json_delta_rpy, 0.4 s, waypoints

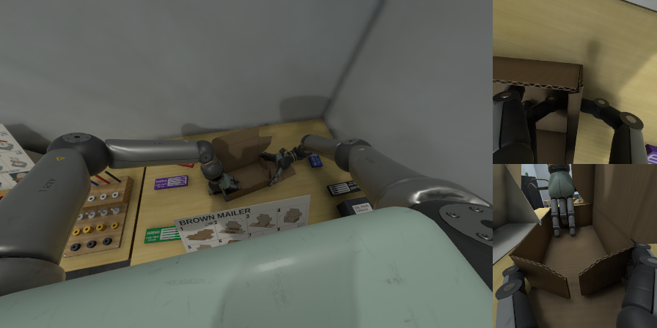R 506 -179 819, -16 96 -23, 99 16 -1, 126, tips 0 -85 139, 23 81 142, 0 81 142, -23 81 142. L 442 26 797, 1 -8 -100, -17 98 -8, 5, tips 0 14 125, 23 -78 145, 0 -9 127, -23 -78 145. Base. Head -12 58. Camera 122 -16 1535, 52 -11 -85, -21 -98 0

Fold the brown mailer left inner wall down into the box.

{"right": {"position": {"x": 0.8, "y": 0.2, "z": -0.6}, "rotation": {"roll": 0.0, "pitch": -0.1, "yaw": -0.1}, "thumb": {"thumb_x": 0.0, "thumb_y": 28.1, "thumb_z": 10.7}, "index": {"index_x": 0.0, "index_y": -14.4, "index_z": 6.0}, "middle": {"middle_x": 0.0, "middle_y": -15.7, "middle_z": 5.9}, "ring": {"ring_x": 0.0, "ring_y": -14.0, "ring_z": 6.0}}, "left": {"position": {"x": -0.1, "y": 1.2, "z": 4.2}, "rotation": {"roll": 0.5, "pitch": 0.0, "yaw": 0.0}, "grip": 0.06, "thumb": {"thumb_x": 0.0, "thumb_y": 2.6, "thumb_z": 0.1}, "index": {"index_x": 0.0, "index_y": 0.1, "index_z": 0.1}, "middle": {"middle_x": 0.0, "middle_y": -1.4, "middle_z": -0.6}, "ring": {"ring_x": 0.0, "ring_y": 0.1, "ring_z": 0.1}}}
